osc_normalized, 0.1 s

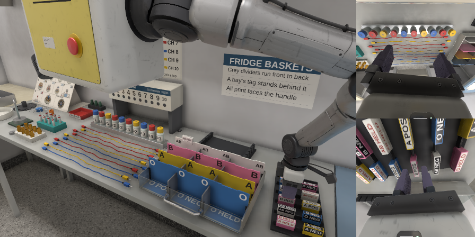R 340 -444 70, 0 0 -100, -97 -24 0, 27. L 393 369 310, 6 -6 -100, -6 -100 5, 94. Base. Camera -354 -528 609, 72 56 -41, 61 -79 -1

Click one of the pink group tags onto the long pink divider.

[-0.001, -0.001, -0.060, 0.000, 0.000, 0.000, 0.42, 0.000, 0.000, 0.000, 0.000, 0.000, 0.000, -1.00, 0.000, 0.000, 0.000]
